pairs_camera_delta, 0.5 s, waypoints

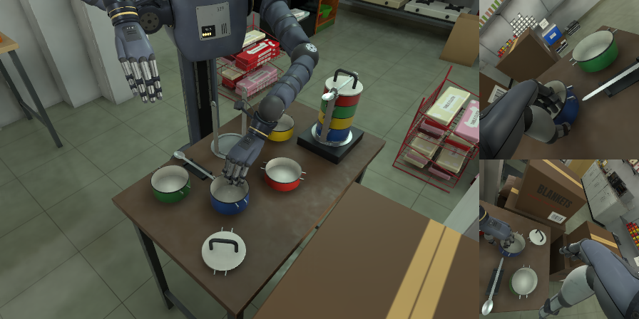R -215 -183 768, 0 73 69, 43 62 -65, 96, tips 15 -12 123, 21 106 124, 4 106 125, -13 107 122, -28 104 102. L -12 48 943, -11 79 60, 65 -40 65, 26, tips 15 -26 125, 21 -67 125, 4 -67 125, -12 -68 122, -28 -70 109. Camera 734, 0 -73 -69

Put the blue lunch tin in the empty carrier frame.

R: position x=+0 y=+0 z=+0 | L: position x=+0 y=+10 z=+9 rotation rx=+0.0 ry=+0.0 rz=+0.0 grip=-7 thumb thumb_x=+0 thumb_y=-6 thumb_z=+0 index index_x=+0 index_y=+4 index_z=+0 middle middle_x=+0 middle_y=+4 middle_z=+0 ring ring_x=+0 ring_y=+5 ring_z=+0 little little_x=+0 little_y=+5 little_z=+0
